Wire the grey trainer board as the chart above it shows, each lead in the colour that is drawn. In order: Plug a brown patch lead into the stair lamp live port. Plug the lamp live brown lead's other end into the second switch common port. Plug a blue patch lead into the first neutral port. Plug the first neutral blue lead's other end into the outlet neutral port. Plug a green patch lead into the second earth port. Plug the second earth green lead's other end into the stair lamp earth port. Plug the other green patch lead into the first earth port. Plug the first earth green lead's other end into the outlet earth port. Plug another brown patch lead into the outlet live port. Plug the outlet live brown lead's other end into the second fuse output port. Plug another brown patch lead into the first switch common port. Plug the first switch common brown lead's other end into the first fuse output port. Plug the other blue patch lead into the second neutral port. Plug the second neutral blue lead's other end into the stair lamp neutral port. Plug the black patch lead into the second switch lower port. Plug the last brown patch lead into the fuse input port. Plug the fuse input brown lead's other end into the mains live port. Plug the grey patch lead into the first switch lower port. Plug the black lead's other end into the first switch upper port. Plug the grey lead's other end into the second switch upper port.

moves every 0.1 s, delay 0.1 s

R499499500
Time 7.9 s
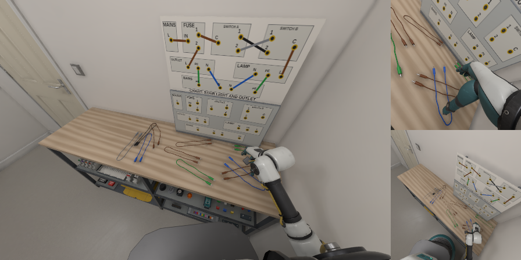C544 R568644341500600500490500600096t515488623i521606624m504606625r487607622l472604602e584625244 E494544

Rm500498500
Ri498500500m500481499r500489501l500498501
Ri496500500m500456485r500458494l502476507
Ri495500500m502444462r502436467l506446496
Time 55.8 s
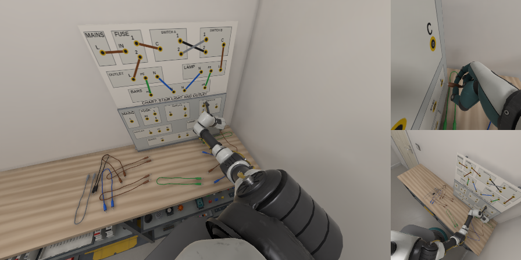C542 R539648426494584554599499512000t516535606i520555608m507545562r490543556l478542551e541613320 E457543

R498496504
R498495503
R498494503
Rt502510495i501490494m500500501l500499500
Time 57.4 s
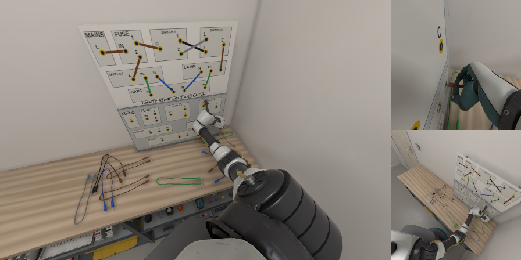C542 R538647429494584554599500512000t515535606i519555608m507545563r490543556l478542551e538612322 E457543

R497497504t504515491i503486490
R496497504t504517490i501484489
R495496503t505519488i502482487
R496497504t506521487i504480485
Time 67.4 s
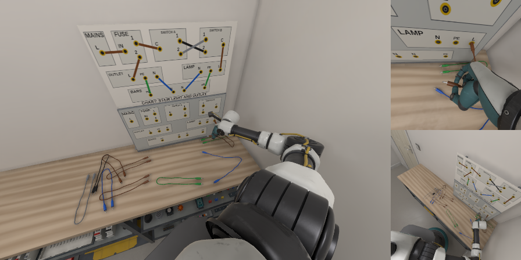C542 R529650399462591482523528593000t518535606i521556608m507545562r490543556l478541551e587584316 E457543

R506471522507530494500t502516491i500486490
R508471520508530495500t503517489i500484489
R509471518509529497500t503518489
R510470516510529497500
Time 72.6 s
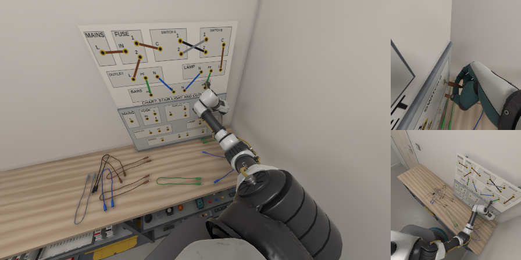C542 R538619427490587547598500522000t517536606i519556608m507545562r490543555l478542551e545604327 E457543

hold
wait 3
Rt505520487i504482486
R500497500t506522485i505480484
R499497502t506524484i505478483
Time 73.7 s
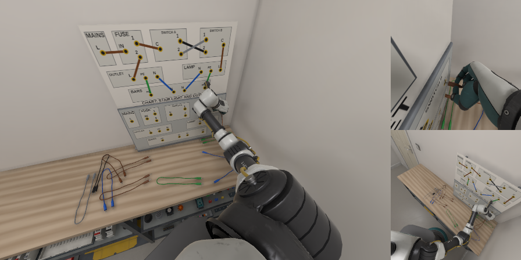C542 R538619428490588547598500522000t516536606i519556608m507545562r490543555l478542551e544604328 E457543

R497498504
R496498503
R496497504
R496498505
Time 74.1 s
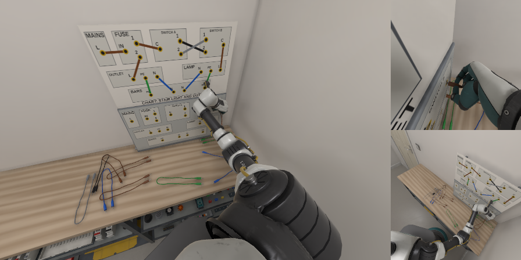C542 R537619429490588547598500521000t516536606i519556608m507545562r490543555l478542551e542604329 E457543

R496497506
R496498506
R496497506
R496498506500499501500
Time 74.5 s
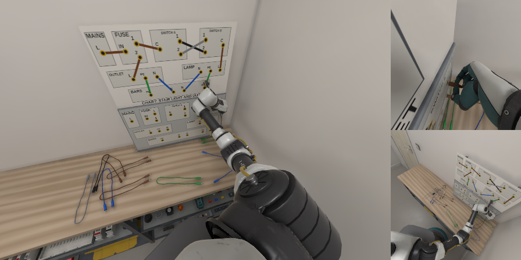C542 R537619430490588547598500521000t516537606i519556608m507545562r490543555l478542551e541603330 E457543

hold
hold
hold
hold
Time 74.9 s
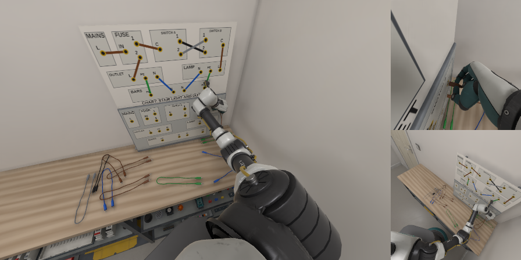C542 R537619431489588547598500522000t515537606i519556608m507545562r490543555l478542551e541603330 E457543

hold
hold
hold
hold
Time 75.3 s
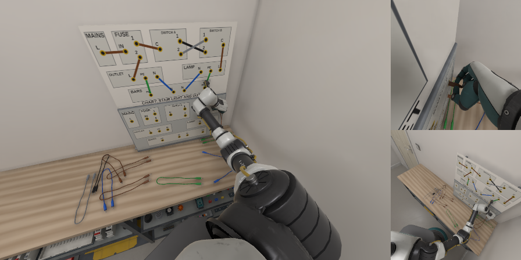C542 R537619431489588547598500522000t516537606i519556608m507545562r490543555l478542551e541603330 E457543

hold
hold
R497498504
R496498505
R496498506t509523485i506478482
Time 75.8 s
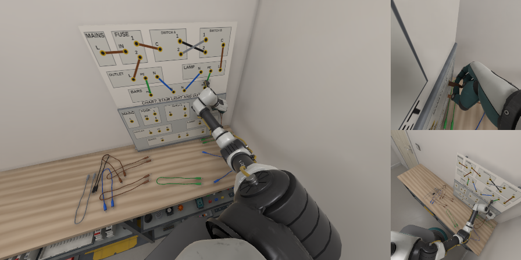C542 R537619431489588547598500522000t515537606i519556608m507545562r490543555l478542551e541603330 E457543

R496498506
R496498507
hold
Rt505523484
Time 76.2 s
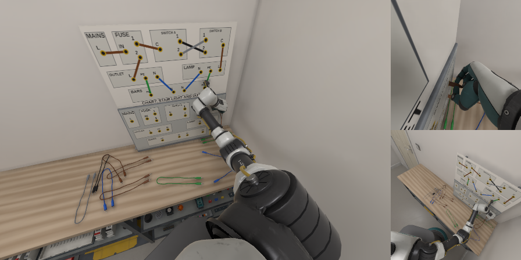C542 R537619432489588547598500522000t516536606i518556608m507545562r490543555l478542551e540603331 E457543

hold
hold
R498498502t504513493i503487492
R501498499t501500500i500499500
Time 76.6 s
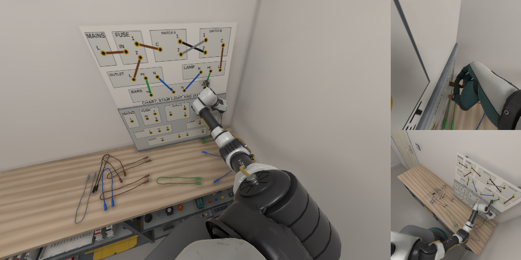C542 R537619432489588547598500522000t514537605i518556608m507545562r490543555l478542551e540603331 E457543

R501498498t501497500i500502500
R500497497499500500500t501496500i500504500
R501490491t501492501i499510499m500499503r500499502l500499501
R501483482500498499500t502491502i499509499m500499506r500498506l501498505
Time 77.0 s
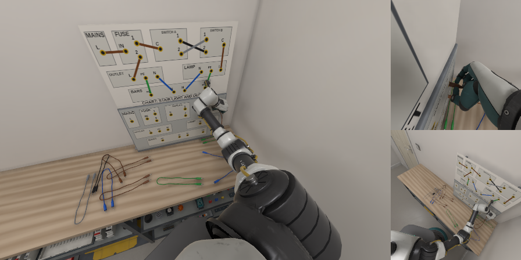C542 R538618430489588547598500522004t515533605i518559608m507545562r490543555l478542551e542603329 E457543

R495485467501493496500t502496501i499506500m500500507r500499504l500498503
R486496456501487494500i500501500m499500506r500497504l501498505
R477515454500481494500t501502499m499500505r500499505l500500503
R472530459500478495500m500499504
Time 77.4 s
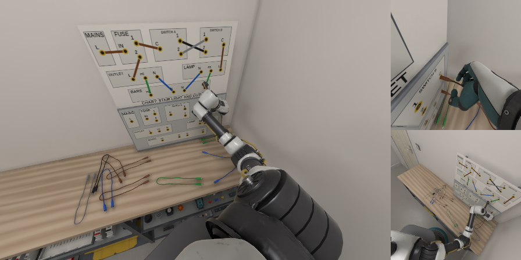C542 R535615418489588547595495532013t517527607i518566608m506545570r490540561l478540556e551606324 E457543

R469545468499476498500m500499503l500500502
R469552477498477500500r500500502
R470556483498477503500m500500501
R471557484498477504500r500500501l501500501
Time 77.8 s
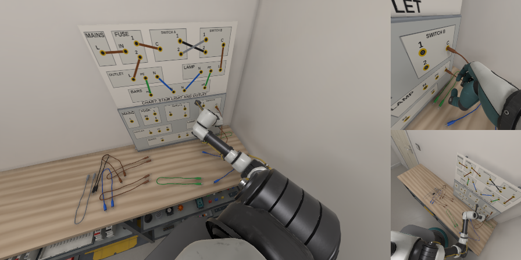C542 R523632407478589541581493559011t517528606i518566608m506543574r490540565l478540558e560613312 E457543

R475557483499477505500
R480558481499477505500
R490560481500476505500l500499501
R499559481500476505500
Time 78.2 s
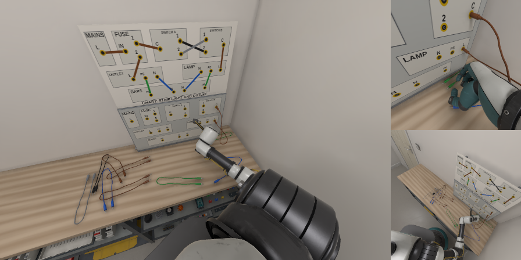C542 R514654400462587530560498580011t517528606i518566608m506544574r490540566l479540559e563619301 E457543

R509553482501478504500
R514544485501482504500
R515536489501488503500
R511529493501493502500
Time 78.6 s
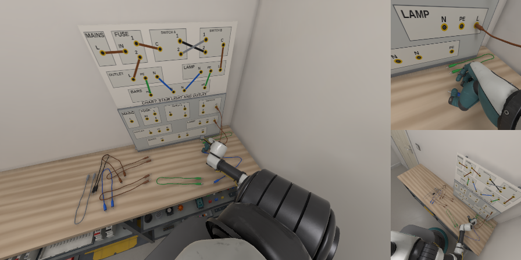C542 R516674394451585519537500593011t517528606i518566608m506544574r490540566l478539560e570619293 E457543

R506517497
R501506499
R499499500500499500500
hold
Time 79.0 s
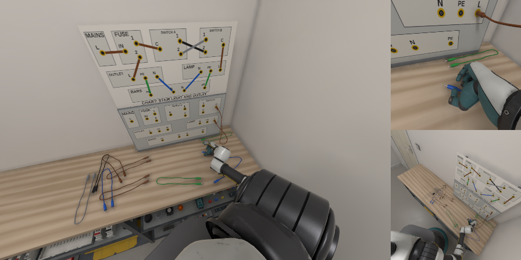C542 R519680393449584518533500594011t517528606i518566608m506544574r490540566l478539560e571619291 E457543

hold
hold
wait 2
R499499501
hold
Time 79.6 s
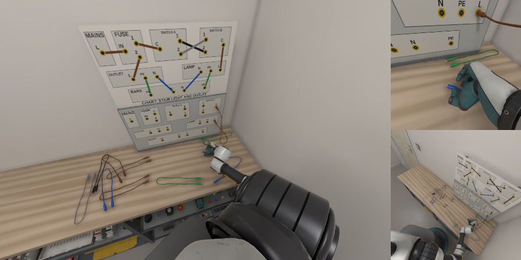C542 R519680393449584517532500595011t517528606i518566608m506544574r490540566l478539560e571619291 E457543

hold
hold
R499505499500501499500
R498511499
R498514499
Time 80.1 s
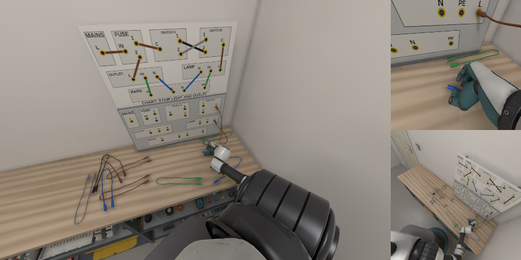C542 R519681393449584517532500595011t517528606i518566608m506544574r490540566l478539560e570620291 E457543

R498511499500501500500
R499507500
R499504499t500505500i500495500
R499502500
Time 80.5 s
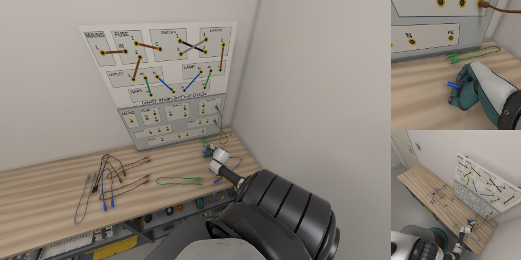C542 R518686393449584518534500594011t517528606i518566608m506544574r490540566l478539560e566622291 E457543

R500502499i500495500
Ri501495500
Ri501495500
R500502499t500501500i501495500
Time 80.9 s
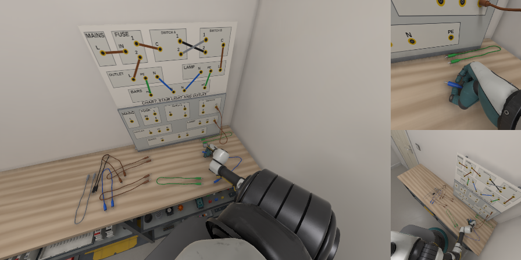C542 R518686393449584518534500594004t518533606i518560608m506544574r490540566l478539560e566622291 E457543

Rt499503500i500495500
Rt500502499i500497499
Rt501510495i502490494m500500498r500501498l501501498
R500498499t502517491i504484490m500500497r500500497
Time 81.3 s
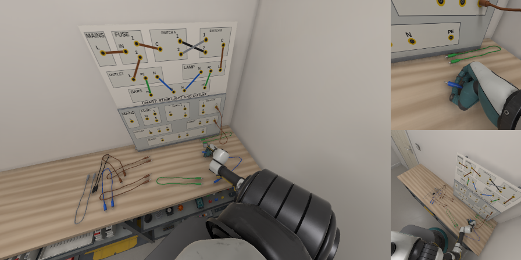C542 R518686394449584518534500594001t518534606i519557608m506544574r490540566l478539560e566622291 E457543

R500493499t502519490i504483489m500500497l501500497
R499486499m500500497r500500497l500500497
R499482499t502515492i503486491m500500497r500500497
R499485499t501510495i502490494m500500497r500500497l501500498
